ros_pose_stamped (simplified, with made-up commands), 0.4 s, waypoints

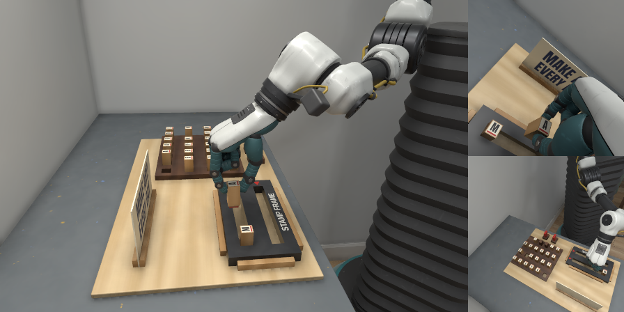R 607 -289 104, 0 0 -100, 71 -70 0, 7, tips 15 32 124, 16 62 125, 7 45 63, -10 43 56, -22 41 51. Base. Camera 968 -13 387, -71 -54 -45, -62 79 3
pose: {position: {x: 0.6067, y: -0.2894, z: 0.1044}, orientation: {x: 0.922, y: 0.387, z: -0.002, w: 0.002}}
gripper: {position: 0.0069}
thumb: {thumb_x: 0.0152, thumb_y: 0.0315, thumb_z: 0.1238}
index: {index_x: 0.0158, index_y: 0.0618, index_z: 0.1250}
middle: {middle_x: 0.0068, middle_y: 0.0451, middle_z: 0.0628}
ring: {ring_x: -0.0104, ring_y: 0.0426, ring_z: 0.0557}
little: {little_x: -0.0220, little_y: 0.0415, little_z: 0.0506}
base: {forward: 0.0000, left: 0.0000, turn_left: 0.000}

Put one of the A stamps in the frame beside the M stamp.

pose: {position: {x: 0.6124, y: -0.2625, z: 0.0756}, orientation: {x: 0.922, y: 0.387, z: 0.000, w: -0.003}}
gripper: {position: 0.0000}
thumb: {thumb_x: 0.0161, thumb_y: 0.0412, thumb_z: 0.1212}
index: {index_x: 0.0173, index_y: 0.0523, index_z: 0.1222}
middle: {middle_x: 0.0068, middle_y: 0.0445, middle_z: 0.0628}
ring: {ring_x: -0.0107, ring_y: 0.0428, ring_z: 0.0554}
little: {little_x: -0.0212, little_y: 0.0407, little_z: 0.0512}
base: {forward: 0.0000, left: 0.0001, turn_left: 0.001}
